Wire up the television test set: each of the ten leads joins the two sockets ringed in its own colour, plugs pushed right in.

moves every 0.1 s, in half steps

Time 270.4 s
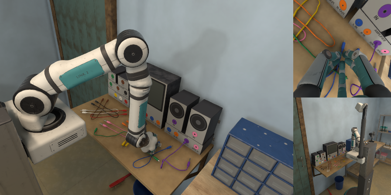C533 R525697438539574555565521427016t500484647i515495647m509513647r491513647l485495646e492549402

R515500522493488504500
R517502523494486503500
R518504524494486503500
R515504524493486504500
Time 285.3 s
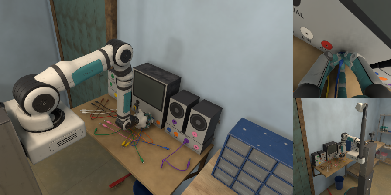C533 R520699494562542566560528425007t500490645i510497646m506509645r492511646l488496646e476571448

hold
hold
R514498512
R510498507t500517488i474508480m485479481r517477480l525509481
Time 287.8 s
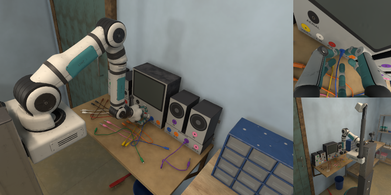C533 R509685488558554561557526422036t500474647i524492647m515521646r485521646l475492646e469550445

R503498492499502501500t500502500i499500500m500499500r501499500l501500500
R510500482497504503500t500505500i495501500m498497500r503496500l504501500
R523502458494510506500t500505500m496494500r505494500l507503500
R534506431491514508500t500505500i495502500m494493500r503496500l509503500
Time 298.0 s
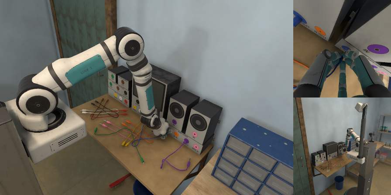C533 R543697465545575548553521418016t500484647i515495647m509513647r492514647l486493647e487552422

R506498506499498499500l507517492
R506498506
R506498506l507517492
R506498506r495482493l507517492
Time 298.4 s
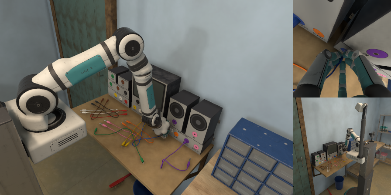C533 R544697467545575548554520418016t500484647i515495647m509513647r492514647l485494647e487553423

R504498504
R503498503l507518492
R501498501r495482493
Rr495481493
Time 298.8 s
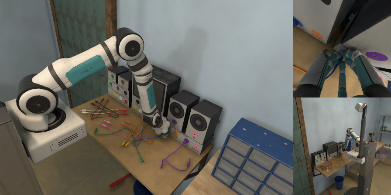C533 R545697468545576548554520418016t500484647i515495647m509513647r491514647l484494647e487553423

Rr495481492
Rl508519492
Rl509519492
Rr495480492
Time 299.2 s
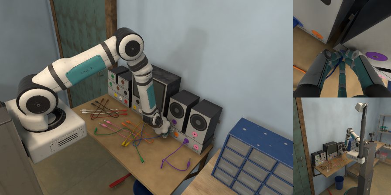C533 R545697468545575548554520418016t500484647i514496647m509513647r491514647l484494647e487553423

hold
Ri501499500r496480492l510519491
hold
R499498499501500499500i501499499r496479491
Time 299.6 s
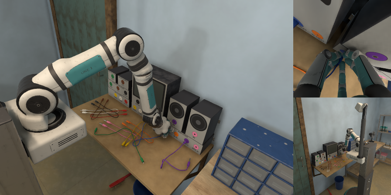C533 R545697468545575548554520418017t500484647i514495646m509513647r490514647l484494647e487553423

R497498497510500490500l510520491
R496496496520500483500l511520490
R496494493524500479500i501500501
R496494493523500478500i500500501
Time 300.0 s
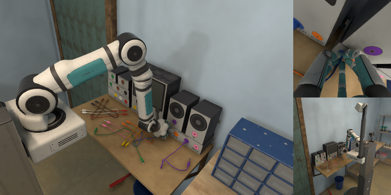C533 R545696467553562558557524421017t500484647i516495646m509513647r490514647l483494647e489557422

R497496497519500482500r497478490
R499498499513500488500l512520489
R501496501507500493500
R504496504r498477489l513520488
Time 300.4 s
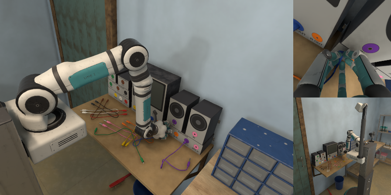C533 R544696468558553562559526423017t500484647i515495647m509513647r489515648l483495648e492562421

R506494506r499476489
R507496507l514520488
Rr499476488l514520487
Rr500475488
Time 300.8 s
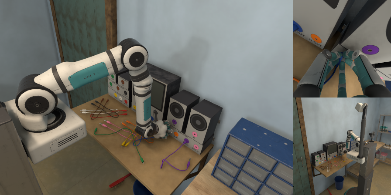C533 R545695468558553562559526423017t500484647i515495647m509513647r489515648l483494648e491562421

Rr500475487l515520487
hold
Rl515521486
Rr501474486l516521486
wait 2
R501498501504500496500t500503500i496501500m498497500r501491496l506507496
R500498500507500493500t500498500i501500500m501501500r500495498l502504498
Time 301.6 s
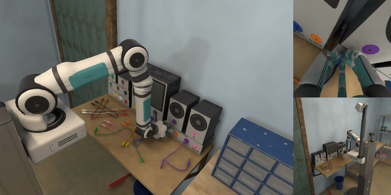C533 R545695468559551563559527424016t500486647i514495647m508512647r490515648l483494647e492563421

R499498499509500492500t500494500i505499500m503505500r498498497l499502497
R499498499509500492500t500490500i510497500m506508500r495502497l495501497
R497498500509500492500t500489500i511496500m507509500r492506497l490500497
R496498499507500493500t500492500i509497500m506507500r491507499l489500499
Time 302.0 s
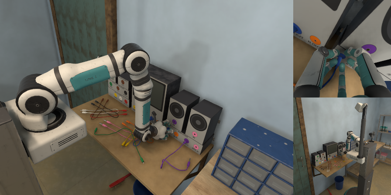C533 R545695469562543566561528425033t500474647i523492647m514520647r486518644l477494644e493567421

R496496496r492507500l490499500
R497494497r494505501l494498501
Rr500502502l500498502
R497496497r503500502
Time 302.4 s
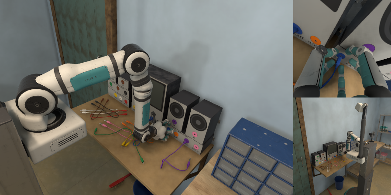C533 R545694468562542566561528426043t500472647i527491647m517523647r480524646l470492646e493567421

R497498497l503499501
R496504496
R497510497
R499514499
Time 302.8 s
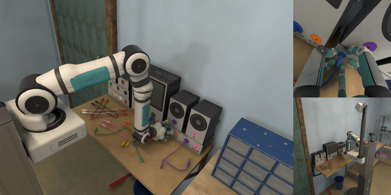C533 R545696468562542566561528426041t500472647i527491647m517523647r483523647l473491646e494568421

R499516499
R499514499t500502500i498501500m499499500r501499500l501500500
R499508499t500503499i496501499m497497499r503497499l503501499
R499504499t500509496i487504494m491489494r508489494l512504495
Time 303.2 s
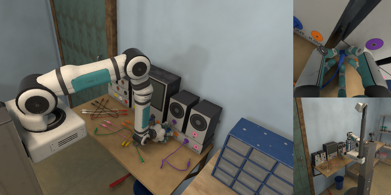C533 R545699468562542566561528426036t500474646i524492646m515521646r484521646l475492646e494571421

Rt500502500i498501500m499498500r501498500l502501500
R500498500t500502501i499500501m500499501r501499501l501501501
Rt500499501i500500501m500500501r500501501l500500501
Rt500510495i486505493m491488493r509489493l513504493
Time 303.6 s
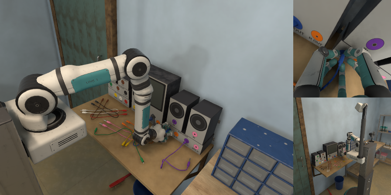C533 R545699468562542566561528426028t500477646i520493645m513517645r487518645l479493645e494571421

Rt500501501i499500501m499500501r500499501l500500501
Rt500501502i500500503m500500503r500500503l500500503
Rt500499503i503499504m502502504r495506504l492498504
Rt500503501i498501501m499498501
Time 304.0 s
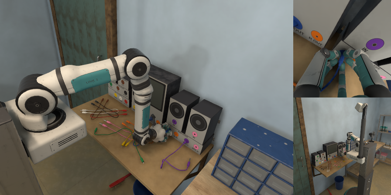C533 R545699468562542566561528426024t500480647i517494647m511515647r487517647l479493647e494571421

Rt500505500i495502500m497496500
Rt500505500i495502500m497496500
Rt500505500i495502500m497496500
Rt500505500i495502500m497496500
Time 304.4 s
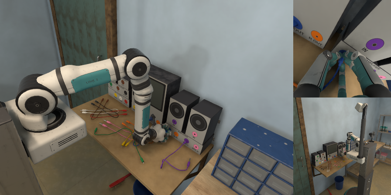C533 R545699468562542566561528426018t500486647i512496647m508511647r486519647l476492647e494571421

Rt500505500i495502500m497496500
Rt500505500i494502500m497495500
Rt500503499i493502499m497496498r502497499l503501499
Rt500514492i481506487m489483487r511484491l518506491
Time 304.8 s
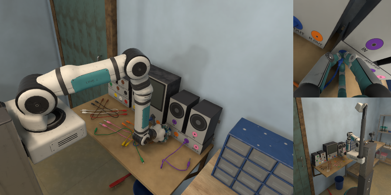C533 R545699468562542566561528426014t500489648i510497649m506510648r487518646l478493646e494571421

Rt500523484i469510474m481473475r519474481l530510482
Rt500527480i464511466m479468468r520473476l532510477
Ri466510469m480469469r518475478
Ri466510469l527511479
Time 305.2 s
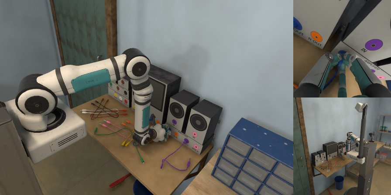C533 R545699468562542566561528426007t500491646i507499647m504509647r492513644l485494643e494571421

Rr516476478
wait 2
R501502501
R506502506
R508502509
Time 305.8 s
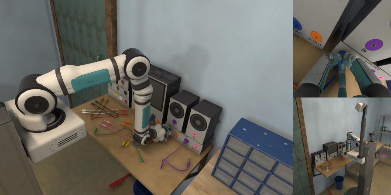C533 R545699468562542566561528426007t500491646i507499647m503509647r492513644l485494643e494571421

R511502512
R514502514
R517502517
R519502520
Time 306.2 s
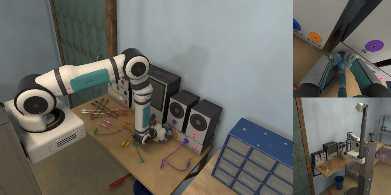C533 R546698469562542566561528426007t500492646i507499646m503509647r491513644l485494643e494572422

R521502522
R517504517
hold
hold
R512504513
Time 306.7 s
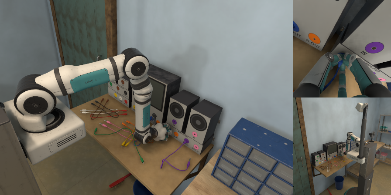C533 R546698470562542566561528426007t500492646i507499646m503509647r491513644l485494643e494571422

R508504509t500524482i467509470m481469470r517476479l526510480
R507504507t500514488i478506480m488478480r512483486l518508487
R504504507t500496497i500498494m502497494r501497497l502502498
R503504506t500482501i517493500m512511500r493508503l490498503
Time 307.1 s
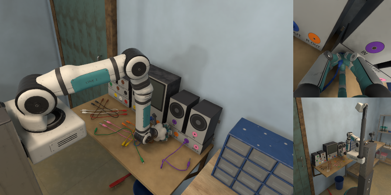C533 R547699470562542566561528426010t500489644i509498644m505510645r491514643l485493643e494572422

R500502503t500481502i518493501m513514501r492510503l487498504
Rm513515503r491510504l486498505
R497494497t500491502i513495504m506507502r496505502l494499502
R499492496t500494502i512495505m503503501r499501501
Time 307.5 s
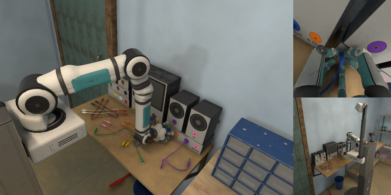C533 R546699470562542566561528426042t500471646i521493644m517523647r483523647l472491647e494572422

R499490496t500499501i512496505l501500500
R494484494t500501500i512496504m499499500
R493478493i511496504
R492470489499500501500t500502500i509497503
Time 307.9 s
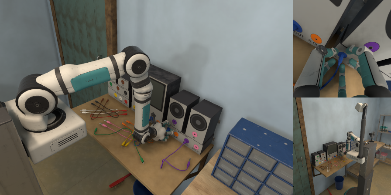C533 R545696468562543566561528426041t500471647i529490648m517523647r484523647l473491647e494569421

R485462484497500503500t500503500i502500501m499498500r501498500l502501500
R472456482494500506500t500503499i493503497m497496498r503496498l505502498
R464456482491500508500t500508496i483506493m492490494r508489494l513504494
R468464487488500511500t500501500i495502499m499500500r500499500l501500500
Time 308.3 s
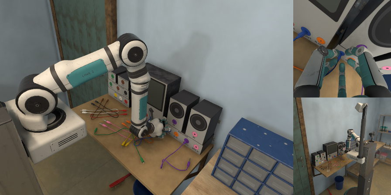C533 R539687464559549564559527424026t500477645i522493645m512517644r488516644l481494644e490557419

R475476491488500511500t500498501i500500501r498503502
R485488495493500507500l494498503
Rm502502501
hold
hold
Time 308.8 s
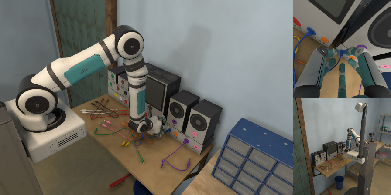C533 R536685464557555561558526423036t500474647i524492647m515521646r485521647l476492647e487550419

hold
R493494498499500501500t500503500i497501500m498497500r502497500l503501500
R482490501494498503500t500504499i495501498m497496498r504495498l506502498
R456486506489494508500t500512494i484505492m490487492r511486491l517505491
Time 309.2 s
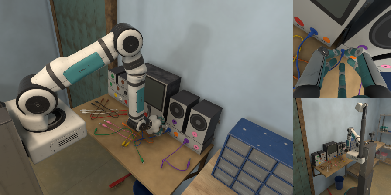C533 R533684464555558560558524423029t500477646i521493646m513518645r487518646l479493646e486548420

R430484511484492512500t500502500i499500500m499499500r501499500l501500500
R405490517478488515500t500505498i493502497m496494497r504494497l507502497
R389496518474482516500t500495503i507498504m504506504r495506504l492498504
R385500519474480516500t500497502m503504503
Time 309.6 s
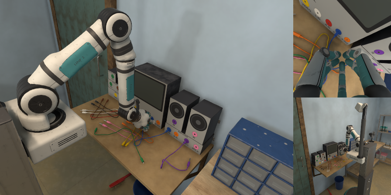C533 R511683467542573554564518426021t500480645i517494644m511515644r490514644l483495644e475538425

R384504518476480518500l494498503
R385508516474478516500
R387508515474476514500
R387510512476474512500
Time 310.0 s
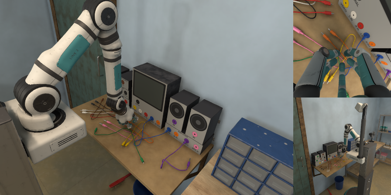C533 R485686471525586544575512434028t500478647i521493646m513518647r487518646l479493646e462531433

R387512509476472512500
R387514503474472511500
R387518498474472511500
R391522488474472511500
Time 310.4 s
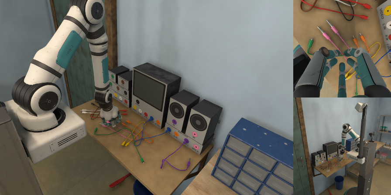C533 R459690471510595529586506450028t500478647i521493646m513518647r487518646l479493646e449529441

R401524478476474509500
R421524470479480507500
R441520468483484505500
R467514477490490504500
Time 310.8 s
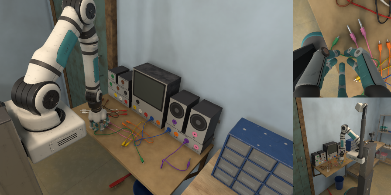C533 R443695465503599515593503462028t500478647i521493646m513518647r487518646l479493646e440531448

R485506487496496504500
R494502494
R499500496500500500500
hold
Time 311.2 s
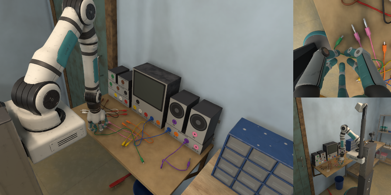C533 R442696464502599514593504463028t500478647i521493646m513518647r487518646l479493646e439532449

hold
hold
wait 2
R494500506
R488502511
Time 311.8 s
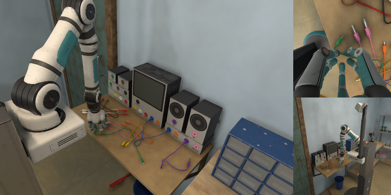C533 R442696465502599514593504463028t500478647i521493646m513518647r487518646l479493646e438532449

R486504514
R483506514
R484508515500502500500
R484512515
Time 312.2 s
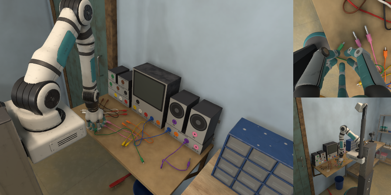C533 R438697469502599514593504462028t500478647i521493646m513518647r487518646l479493646e435534452

R487516512
R487518510
R493518507
R496520501
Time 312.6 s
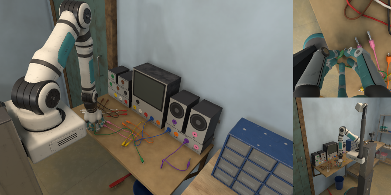C533 R436702471502599514592504462028t500478647i521493646m513518647r487518646l479493646e433538456

R497520500501500501500
R499518499
R500514497
R501512496
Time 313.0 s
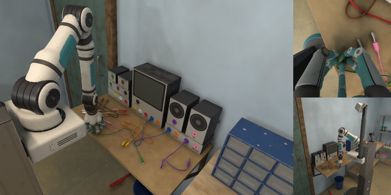C533 R435706472501599514592504462028t500478647i522493646m513518647r487518646l479493646e434542459

R500508497
hold
Rt500504500i500499500m498497500r502498500l503501500
Rt500505500m497496500r502497501l503501501
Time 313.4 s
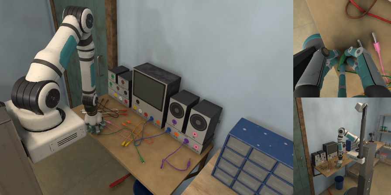C533 R435707472501599514592504462027t500479647i523493647m513518647r488518646l480493646e434543459

Rt500505500i499500500m497496500
Rt500505500i499500500m497496500r502496501l504502501
Rt500505500m497496500r502495500l504502500
Rt500505500m497495500r502495500l505502500
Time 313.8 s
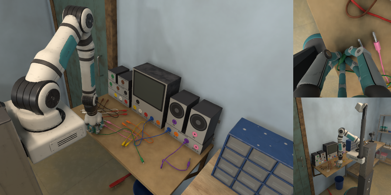C533 R435707471501599514592504462016t500485647i525492647m509513647r490515647l484494647e434543459

Rt500505500m497495500r499499500l501501500
Rt500501499i497501499m499498499r501497499l502502499
Rt500509495i485505494m492489492r508487493l513505493
Rt500517489i475508486m485480483r514478484l524509484
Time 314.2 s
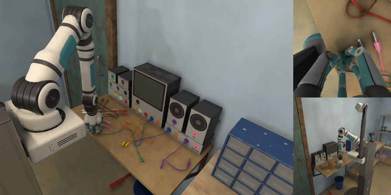C533 R435707472501599514592504462012t500488647i524492647m508511647r491514647l485494647e434543459

R501504499t500522486i468510480m482474477r518473478l530511478
hold
hold
Ri476509484m483475478r516474479
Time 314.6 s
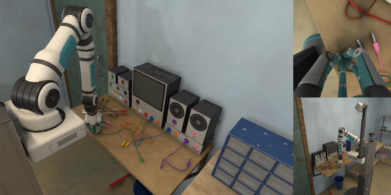C533 R435706472501599515592504462009t500489646i518493644m507510646r493513646l489494646e434543459

hold
hold
R501498496
R501486496497500500500
R504458496496500499500
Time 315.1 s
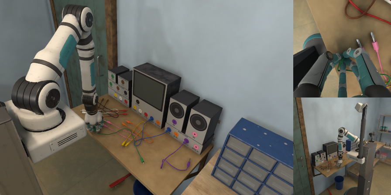C533 R436704472501599514592504462009t500489646i517494644m507510646r493513646l489494646e434542458

R509430495496498499500
R514410492493496498500
R524398491490496498500
R530394491490492498500
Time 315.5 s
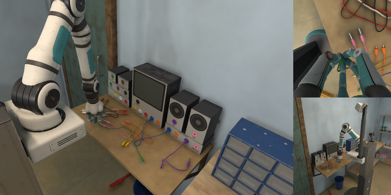C533 R440684470503600508594500465009t500489646i517494644m507510646r494513646l489494646e431525444

R533396488489486500500
R536398488490482501500
R538400488491480503500
R541402485491478503500
